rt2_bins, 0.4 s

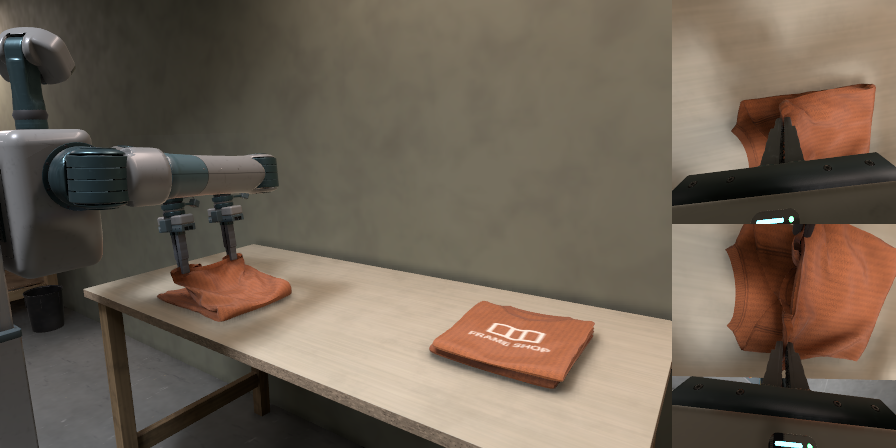R 443 85 99, -1 -15 -99, -1 -99 15, 6. L 626 83 99, 0 -14 -99, -2 -99 14, 3. Base. Camera -357 -1171 503, 76 62 -19, 63 -78 -3

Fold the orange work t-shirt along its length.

0 129 145 108 121 128 128 240 129 145 107 122 128 128 254 128 128 128
